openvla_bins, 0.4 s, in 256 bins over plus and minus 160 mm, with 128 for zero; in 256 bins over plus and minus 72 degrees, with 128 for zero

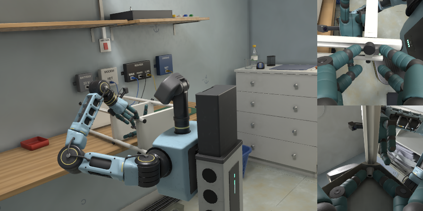R -96 75 1402, -26 -53 -81, -53 78 -34, 112, tips 18 -92 115, 19 92 115, -19 11 131, -19 -13 132. L -121 63 1349, 55 60 58, 68 8 -73, 25, tips 19 21 131, 19 -21 131, -19 -21 131, -19 21 131. Base. Camera 1346, -8 -97 -23

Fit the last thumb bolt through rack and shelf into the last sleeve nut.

128 128 128 128 128 128 255 128 128 128 128 128 128 128 128 128 128 128 128 137 123 124 80 84 77 59 128 128 128 128 128 128 128 128 128 128 128 128 128 128 128
